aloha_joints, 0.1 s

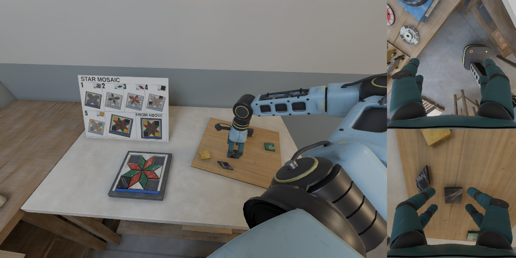R joints 30 104 -55 117 91 -62 67, 330 -456 915, 0 1 -100, 64 -77 0, 57, tips 18 -37 131, 19 36 131, -19 36 131, -19 -37 131. L joints 25 112 -10 110 -66 98 -75, 352 440 1159, 0 0 -100, 0 -100 0, 112, tips 19 66 131, 19 -66 131, -19 -66 131, -19 66 131. Torso joints 739. Base. Head -40 44. Camera 114 -53 1443, 55 -46 -70, -64 -77 0
[0.428, 1.946, -0.172, 1.915, -1.150, 1.709, -1.311, 1.00, 0.019, 0.066, 0.131, 0.019, -0.066, 0.131, -0.019, -0.066, 0.131, -0.019, 0.066, 0.131, 0.517, 1.823, -0.959, 2.038, 1.590, -1.089, 1.164, 0.51, 0.018, -0.037, 0.131, 0.019, 0.036, 0.131, -0.019, 0.036, 0.131, -0.019, -0.037, 0.131, 0.739, 0.000, 0.000, 0.000, -0.693, 0.769]

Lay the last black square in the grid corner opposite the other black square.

[0.431, 1.947, -0.174, 1.916, -1.150, 1.708, -1.311, 1.00, 0.019, 0.066, 0.131, 0.019, -0.066, 0.131, -0.019, -0.066, 0.131, -0.019, 0.066, 0.131, 0.501, 1.815, -0.981, 2.013, 1.576, -1.063, 1.154, 0.52, 0.018, -0.037, 0.131, 0.019, 0.037, 0.131, -0.019, 0.037, 0.131, -0.019, -0.037, 0.131, 0.739, 0.000, 0.000, 0.000, -0.693, 0.769]
